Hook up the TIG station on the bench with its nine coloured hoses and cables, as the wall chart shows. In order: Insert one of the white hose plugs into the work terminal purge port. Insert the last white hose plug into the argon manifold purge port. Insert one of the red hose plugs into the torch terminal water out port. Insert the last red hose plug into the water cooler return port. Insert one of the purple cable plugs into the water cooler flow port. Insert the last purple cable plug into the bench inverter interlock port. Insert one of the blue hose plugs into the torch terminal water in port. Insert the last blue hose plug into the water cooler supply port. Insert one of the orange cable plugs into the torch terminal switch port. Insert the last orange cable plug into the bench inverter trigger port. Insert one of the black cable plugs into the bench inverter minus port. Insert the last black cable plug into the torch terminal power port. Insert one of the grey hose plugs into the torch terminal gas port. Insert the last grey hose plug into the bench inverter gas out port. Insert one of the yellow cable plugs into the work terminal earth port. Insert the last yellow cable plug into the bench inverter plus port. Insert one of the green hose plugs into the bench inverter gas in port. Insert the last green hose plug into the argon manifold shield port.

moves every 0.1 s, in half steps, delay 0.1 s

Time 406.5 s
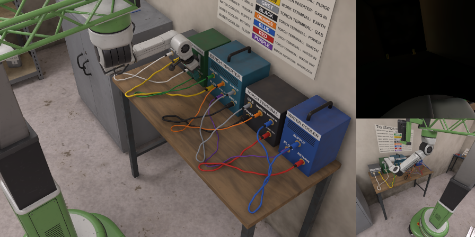C543 R515803650530593520555500416014e421748605

hold
R500498500500500500500
hold
hold
hold
R500500500500500500514
R498500501500500500508
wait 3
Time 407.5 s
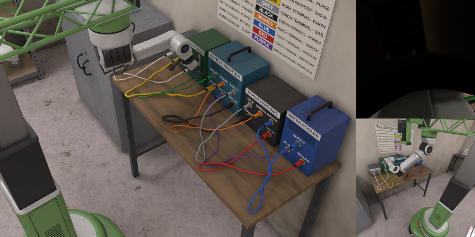C543 R515803651530593520555500416022e421748605

R501498497
R495488494
R480466485
R465436477500500500518
R454408468501500497500
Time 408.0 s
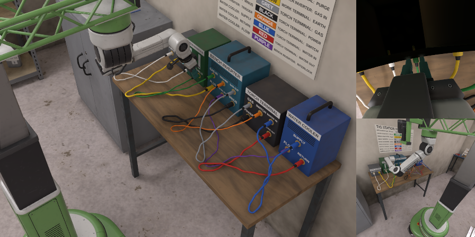C543 R512799648530593520555500417022e419748605

R450392464503500497500e439476497
R448386460503500497500e441470501
R450384459502500495500e448468502
R451384461502500495500e453466502
R453384460502500495500e458462504
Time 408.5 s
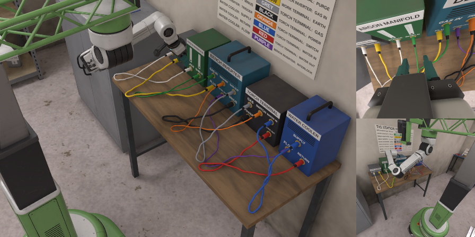C543 R500773640534592522555500417040e404742604

R453384456503502497500
R459392444503502497500
R474412420504500494500
R493440400504500494500e485462516
R512478387502500495500e498468521
